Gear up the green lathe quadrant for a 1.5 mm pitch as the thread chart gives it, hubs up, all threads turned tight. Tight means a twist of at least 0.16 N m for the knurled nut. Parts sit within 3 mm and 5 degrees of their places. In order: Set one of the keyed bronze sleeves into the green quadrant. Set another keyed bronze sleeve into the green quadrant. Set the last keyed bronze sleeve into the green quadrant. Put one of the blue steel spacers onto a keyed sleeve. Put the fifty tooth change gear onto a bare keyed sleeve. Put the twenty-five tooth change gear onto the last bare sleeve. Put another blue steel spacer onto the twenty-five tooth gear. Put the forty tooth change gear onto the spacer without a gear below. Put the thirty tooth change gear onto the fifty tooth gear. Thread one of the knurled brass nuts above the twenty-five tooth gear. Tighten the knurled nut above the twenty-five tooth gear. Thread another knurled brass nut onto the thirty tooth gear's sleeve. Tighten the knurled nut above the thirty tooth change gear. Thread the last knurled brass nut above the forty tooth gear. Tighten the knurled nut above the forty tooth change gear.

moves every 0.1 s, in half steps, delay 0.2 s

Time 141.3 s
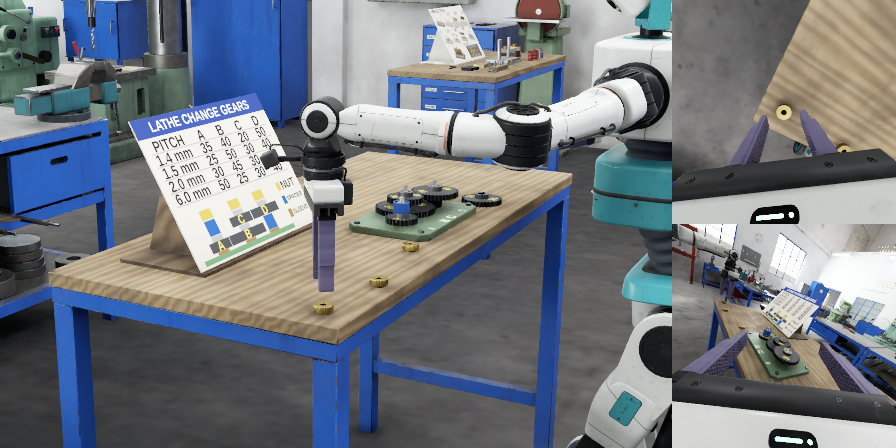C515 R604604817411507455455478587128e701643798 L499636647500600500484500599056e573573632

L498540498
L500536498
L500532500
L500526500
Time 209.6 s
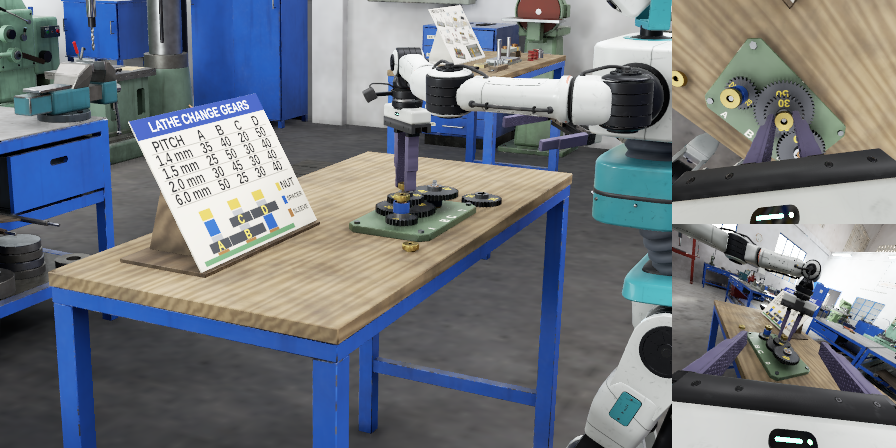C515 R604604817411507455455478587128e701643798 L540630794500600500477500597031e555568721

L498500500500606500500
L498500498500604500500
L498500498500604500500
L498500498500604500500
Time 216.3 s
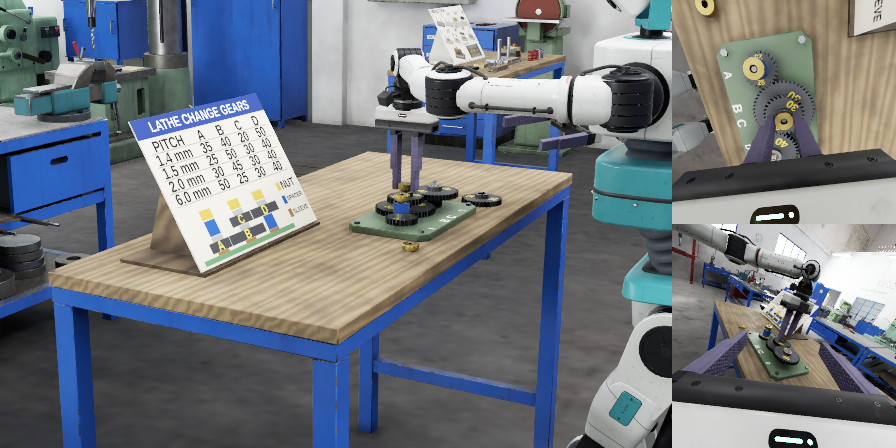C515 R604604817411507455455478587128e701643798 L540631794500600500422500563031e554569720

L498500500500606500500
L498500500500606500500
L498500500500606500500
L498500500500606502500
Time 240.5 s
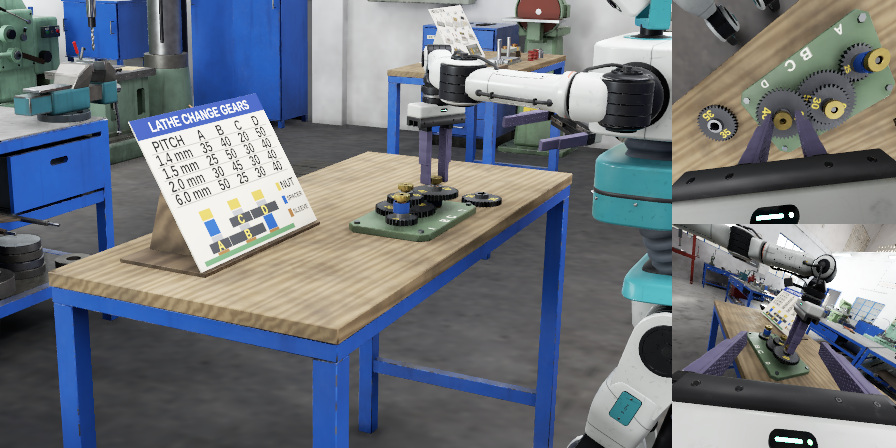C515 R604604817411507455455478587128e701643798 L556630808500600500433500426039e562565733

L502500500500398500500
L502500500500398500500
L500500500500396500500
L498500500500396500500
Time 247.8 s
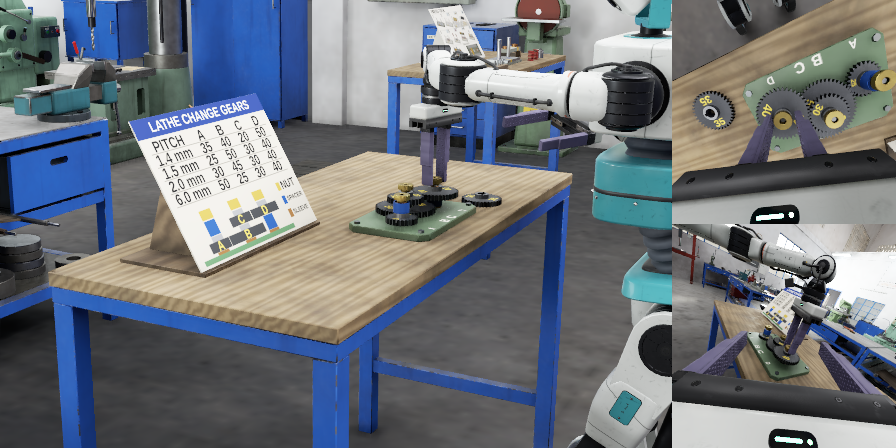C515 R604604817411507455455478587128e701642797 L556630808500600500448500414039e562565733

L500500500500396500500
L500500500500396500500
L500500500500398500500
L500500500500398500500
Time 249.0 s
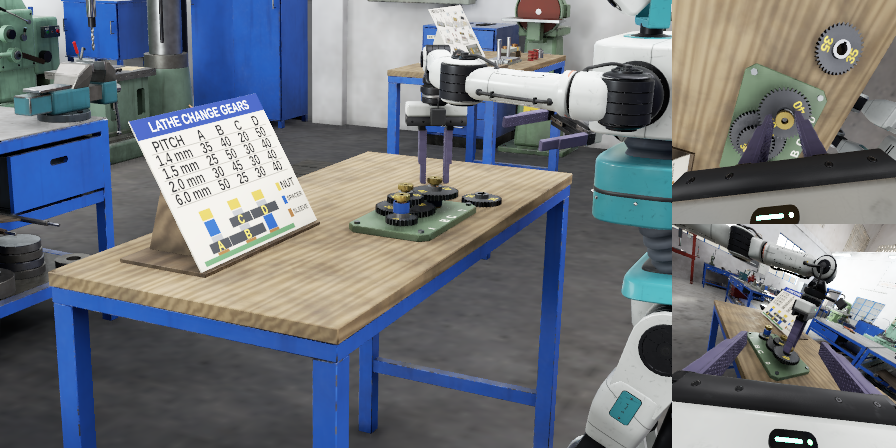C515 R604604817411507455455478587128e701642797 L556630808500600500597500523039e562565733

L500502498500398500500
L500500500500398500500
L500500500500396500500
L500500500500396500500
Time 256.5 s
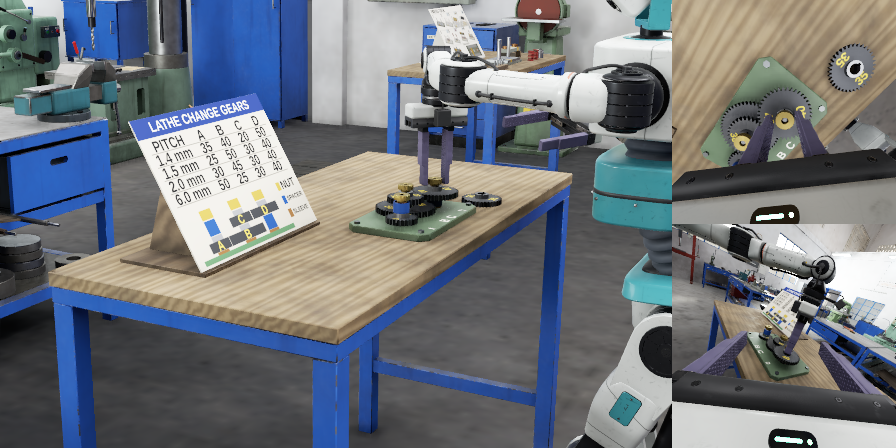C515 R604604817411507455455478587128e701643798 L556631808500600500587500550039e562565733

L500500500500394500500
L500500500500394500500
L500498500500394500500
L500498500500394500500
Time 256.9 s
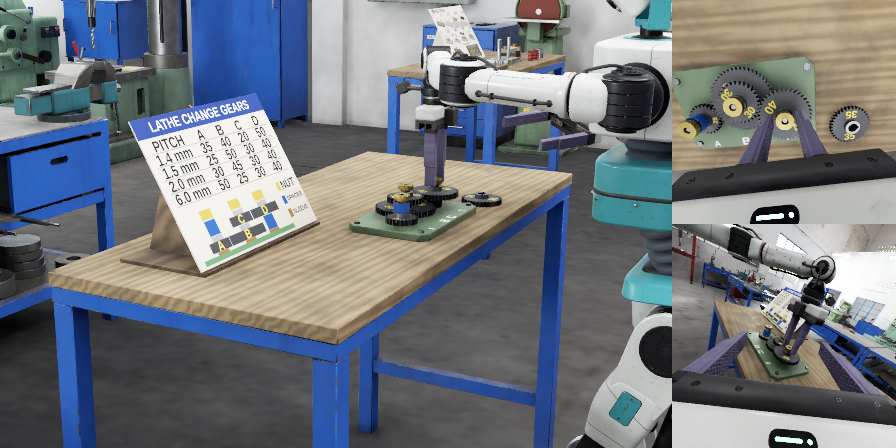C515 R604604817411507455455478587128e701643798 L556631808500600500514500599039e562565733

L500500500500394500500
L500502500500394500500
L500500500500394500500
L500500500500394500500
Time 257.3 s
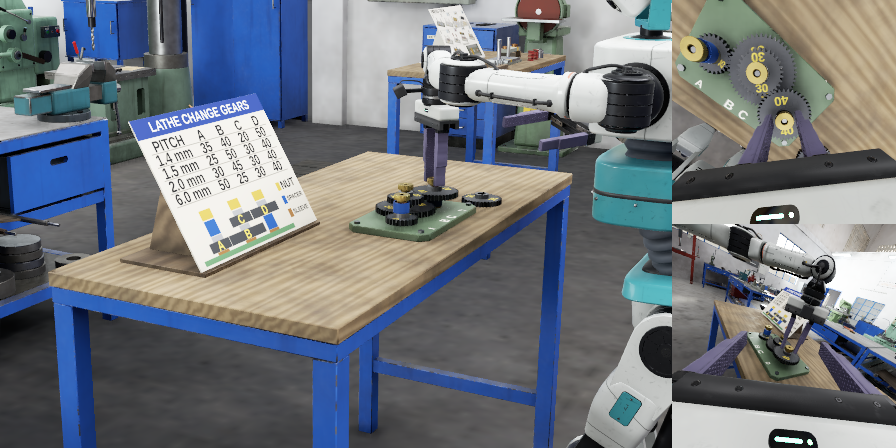C515 R604604817411507455455478587128e701643798 L556631808500600500446500584039e561565733

L500500500500400500481e500508500
L500500500500436500500
L500500500498476498500
hold
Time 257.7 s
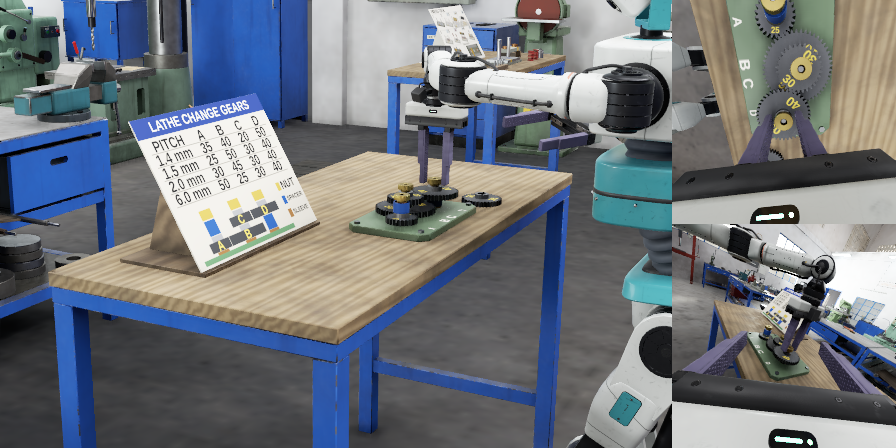C515 R604604817411507455455478587128e701643798 L556631808500600501405499532039e561566733

hold
hold
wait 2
L498500502502544500500
L498500502502588500500
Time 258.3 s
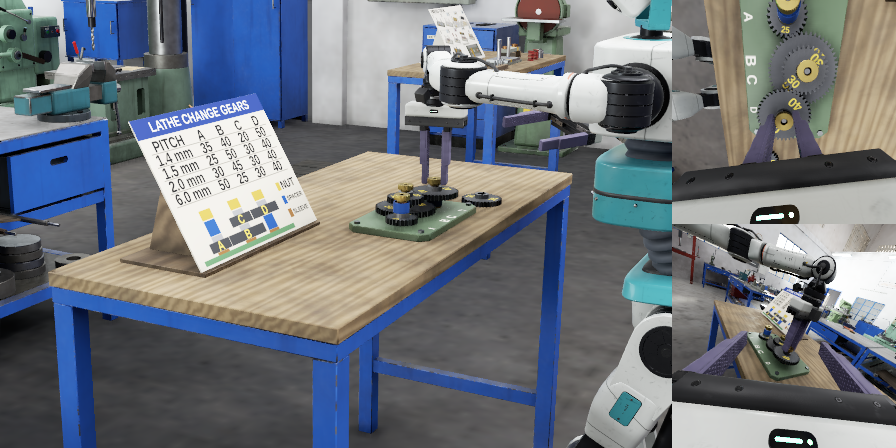C515 R604604817411507455455478587128e701643798 L556631808500600500406501534031e562566733

L498500500500604500500
L498500500500606500500
L500500500500604500500
L500500500500604500500
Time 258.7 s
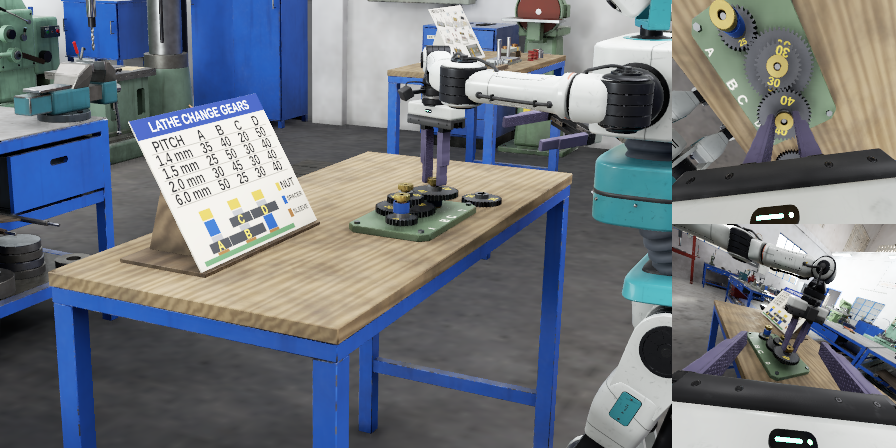C515 R604604817411507455455478587128e701643798 L556631808500600500449500586031e562566733

L500500500500604500500
L500500498500604500500
L500500498500606500500
L500500498500606500500
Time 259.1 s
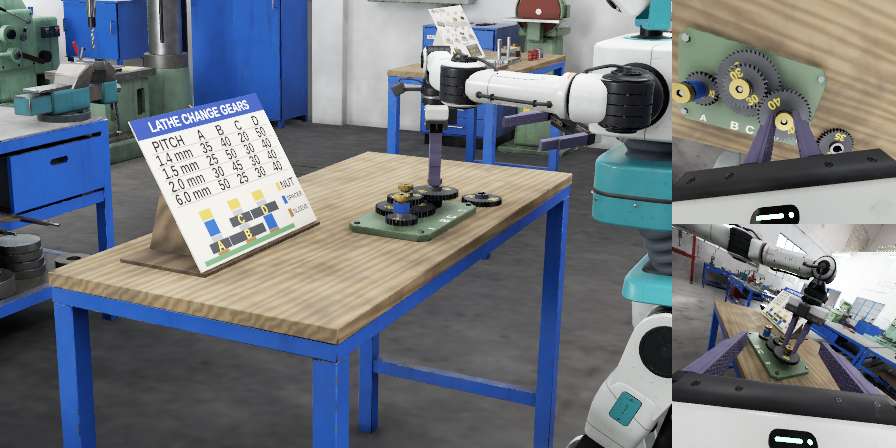C515 R604604817411507455455478587128e701643798 L556631808500600500525500597031e562566733

L500500498500604500500
L500500496500604500500
L500500496500604500500
L498500496500604500500
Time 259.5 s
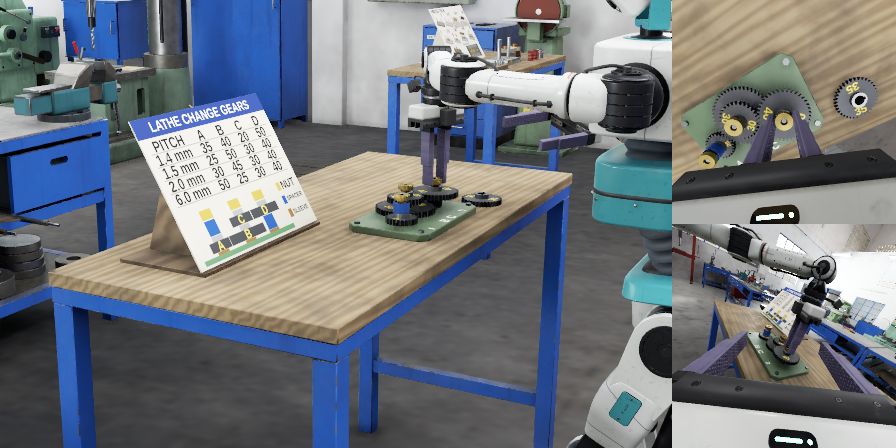C515 R604604817411507455455478587128e701643798 L556631808500600500587500550031e562566733

L498500496500604498500
L498500496498604500500
L496500496498604500500
L496500496498606500500
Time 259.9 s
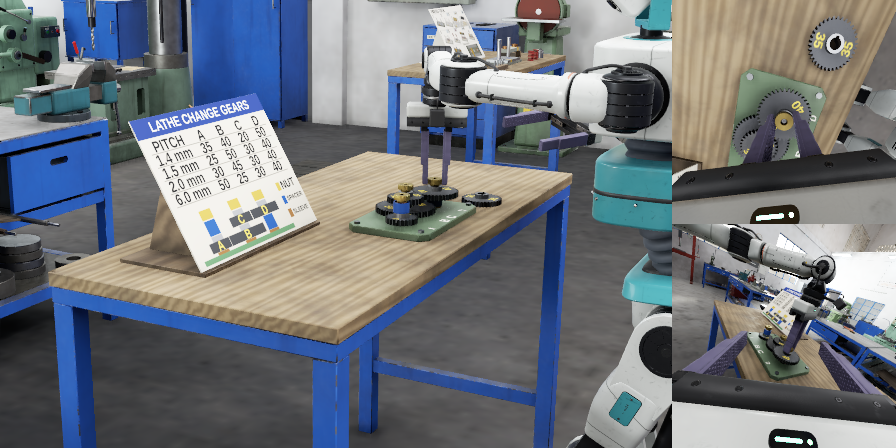C515 R604604817411507455455478587128e701643798 L557631808500600501596500473031e562566733

L496500496500604500500
L496500496500604500500
L496500496498604502500
L494500498498604502500
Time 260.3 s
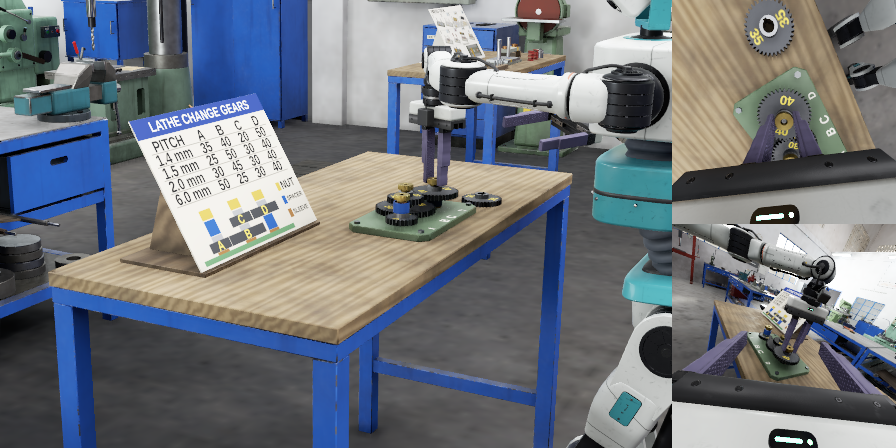C515 R604604817411507455455478587128e701643798 L557631808501600501548500412031e562566733

L494500498500604502500
L494500498500604502500
L496500498500606500500
L498500498500604500500
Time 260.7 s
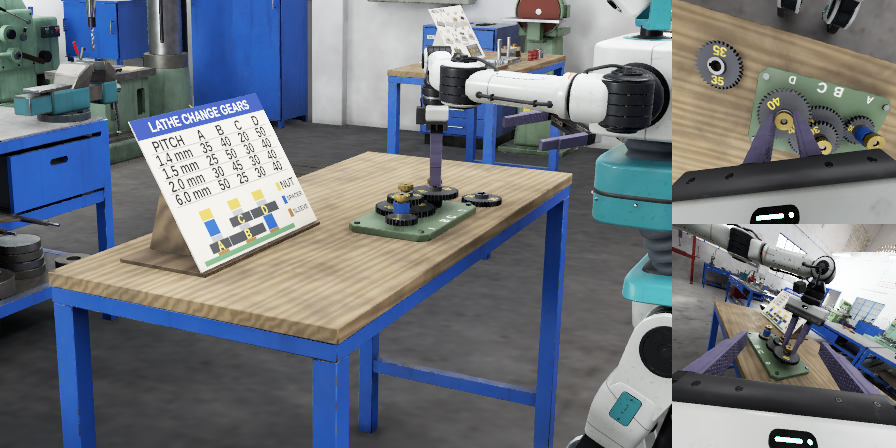C515 R604604817411507455455478587128e701643798 L557631808500600500472500404031e562566733

L498500498500586502500
L498500498500566502500
L498500498498546500500
L498500498498534500500
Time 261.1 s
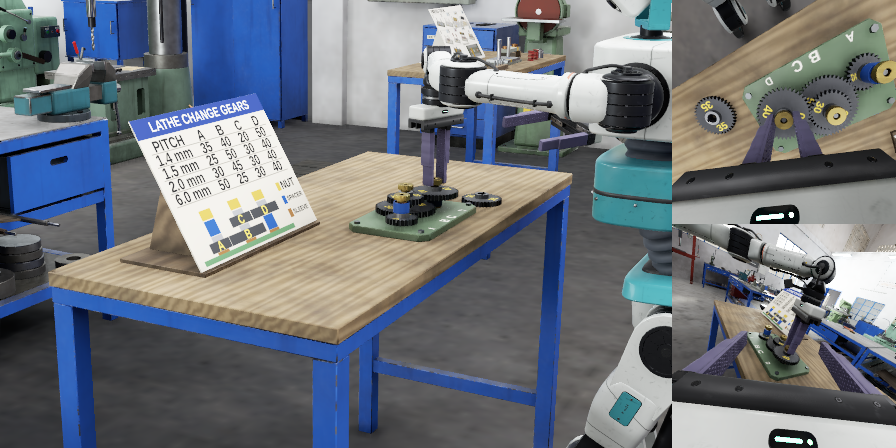C515 R604604817411507455455478587128e701643798 L556631808500600501421500439032e562566733

L498500498500520500500
hold
hold
hold
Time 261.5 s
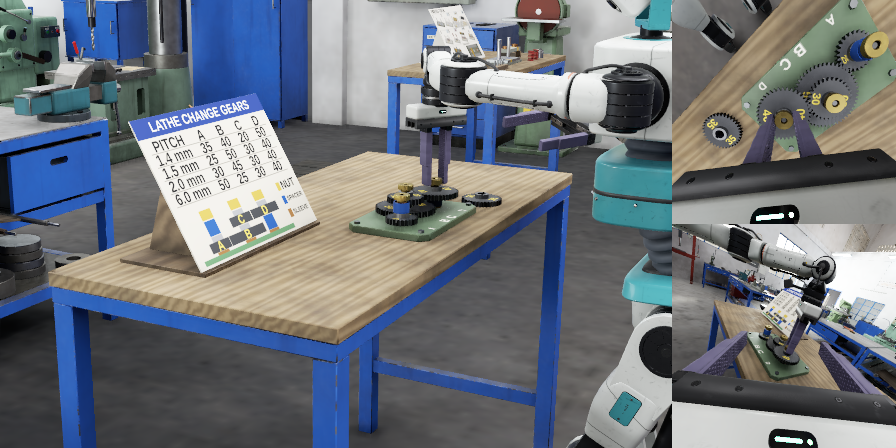C515 R604604817411507455455478587128e701643798 L556631808500600500412501452031e562566733

L498500498500500500525
hold
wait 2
L500498500
hold
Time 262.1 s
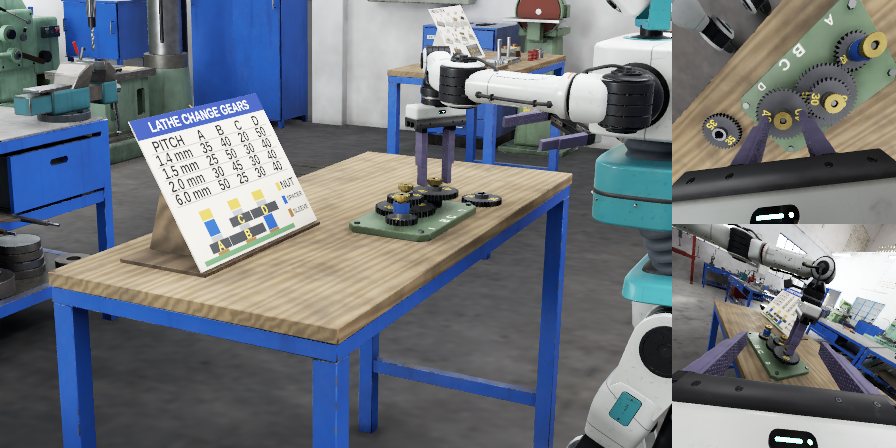C515 R604604817411507455455478587128e701643798 L556631808500600500412500452056e562566733

L500496500
L500482500
L502462496500500500540
L509444485500500502540
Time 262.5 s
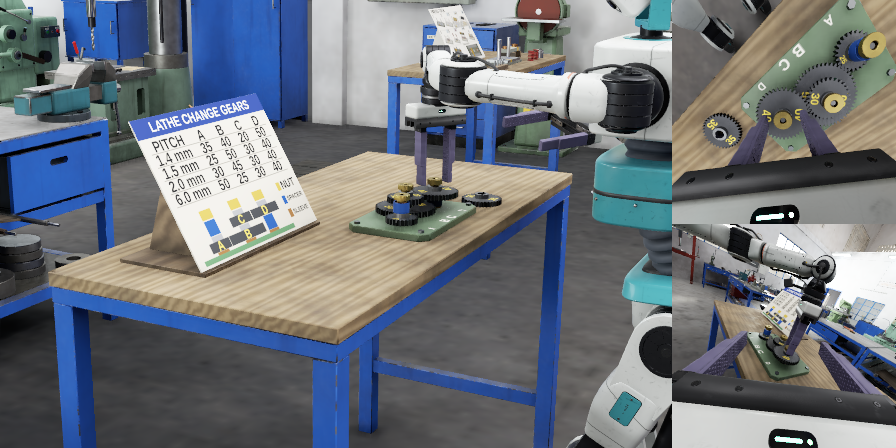C515 R604604817411507455455478587128e701643798 L556629808500600500412501452056e562565733

L520436467500500500540
L534444444500500500534
L543458424498500500500
L549466415
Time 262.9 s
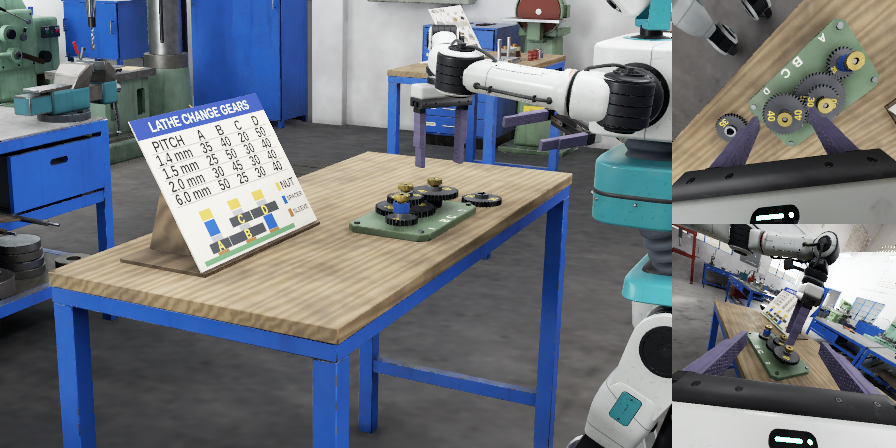C515 R604604817411507455455478587128e701643798 L560617801499600501412500452100e558559726

L549466415
L547468419
L545472423
L536478440e492480459
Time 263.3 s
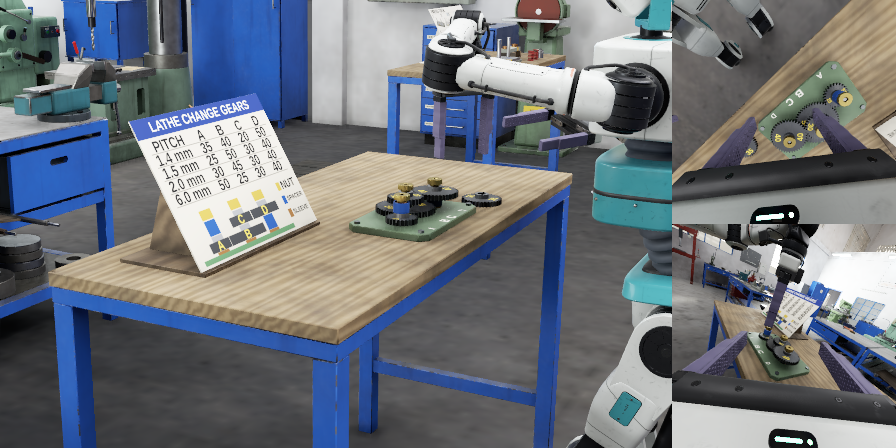C515 R604604817411507455455478586128e701643798 L571609783499600501412499452100e552555711

L522486461e498470468
L511494481e501480484
Le500494496
hold
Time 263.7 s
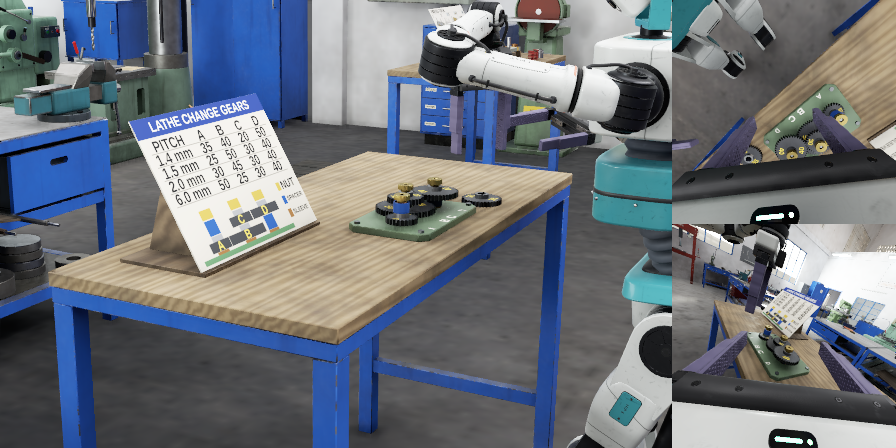C515 R604604817411507455455478587128e701643798 L576606773499600500412500452100e551551704

hold
hold
hold
hold
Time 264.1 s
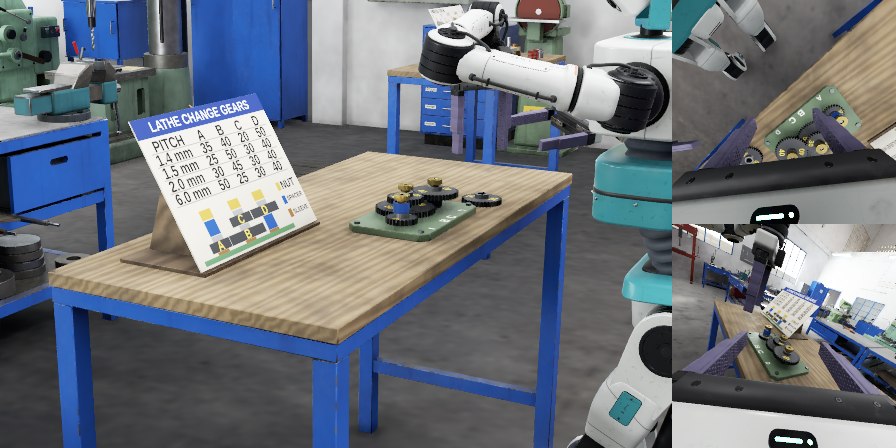C515 R604604817411507455455478587128e701643798 L576606773500600500412500452100e551551704

hold
hold
hold
hold
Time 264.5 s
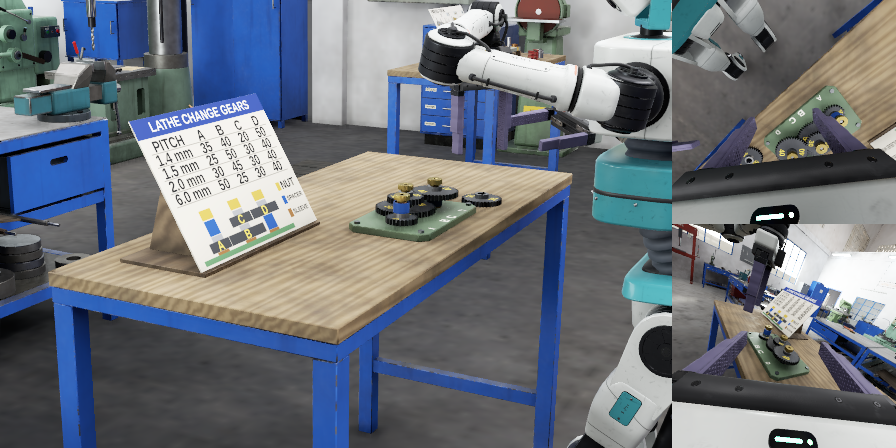C515 R604604817411507455455478587128e701643798 L576606773500600500412500452100e551551704

hold
hold
hold
hold
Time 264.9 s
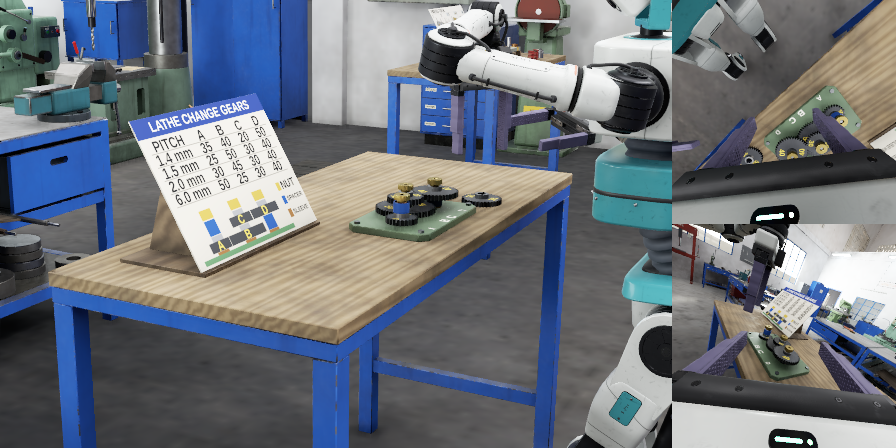C515 R604604817411507455455478587128e701643798 L576606773500600500412500452100e551551704

done
